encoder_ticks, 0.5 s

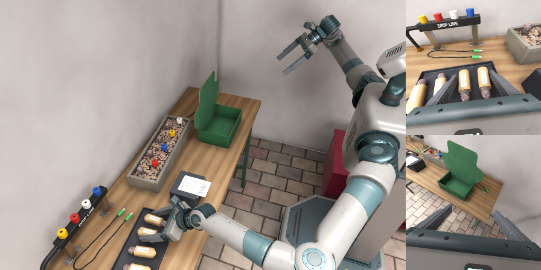R joints 99 68 -49 140 -83 95 50, 467 -288 1106, 63 21 -74, 36 -93 5, 128. L joints 67 70 -74 88 -125 36 36, 774 578 825, 80 4 -60, 6 -100 0, 98. Torso joints 561. Base. Camera 383 1037 1769, 27 -70 -66, -94 -35 -1
3179,2827,1495,3638,1099,3127,2621,128,2815,2847,1208,3046,625,2459,2454,98,561,0,0,2048

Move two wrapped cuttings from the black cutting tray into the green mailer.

3179,2827,1495,3638,1099,3127,2621,128,2816,2847,1208,3046,626,2460,2452,92,561,0,0,2048
